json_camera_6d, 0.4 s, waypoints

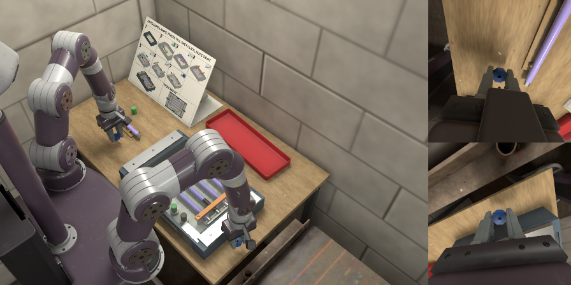R 73 308 1311, 0 66 75, -87 37 -32, 28. L -375 -25 1608, 1 67 75, 72 -52 46, 27. Base. Camera 1241, -1 -66 -75
{"right": {"position": [0.073, 0.308, 1.311], "rotation": [0.489, 0.653, -0.579, -0.872, 0.366, -0.325], "gripper": 0.028}, "left": {"position": [-0.375, -0.025, 1.608], "rotation": [-0.695, -0.531, 0.484, 0.719, -0.523, 0.458], "gripper": 0.027}, "base": [0.000, 0.000, 0.000]}

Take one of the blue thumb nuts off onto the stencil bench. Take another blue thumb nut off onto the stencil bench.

{"right": {"position": [0.074, 0.334, 1.341], "rotation": [0.489, 0.653, -0.579, -0.872, 0.370, -0.320], "gripper": 0.017}, "left": {"position": [-0.375, 0.002, 1.639], "rotation": [-0.694, -0.536, 0.481, 0.720, -0.526, 0.453], "gripper": 0.017}, "base": [0.000, 0.000, 0.000]}
